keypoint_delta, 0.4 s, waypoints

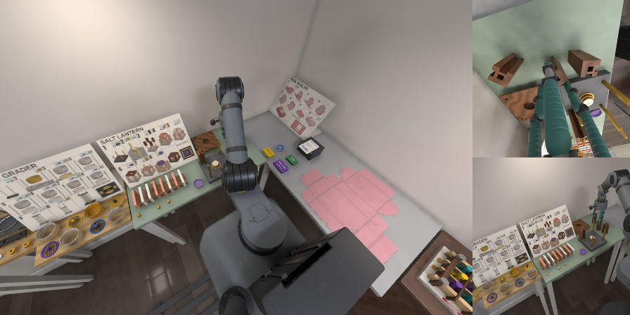R -46 747 694, 0 100 0, 85 0 -53, 56. Base. Camera 839, 0 81 59, 100 0 0

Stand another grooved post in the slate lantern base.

R500508500504500498496500503
